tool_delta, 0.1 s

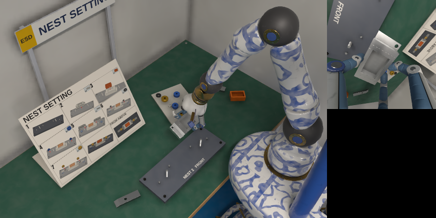R 76 1082 910, -29 94 20, -69 -35 63, 47, tips 0 -50 146, 13 17 142, -16 17 142. Base. Camera 1214, 0 75 66, 100 0 0

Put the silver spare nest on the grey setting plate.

R540472504516501500485t500537490i495474491m503482495 B500500500
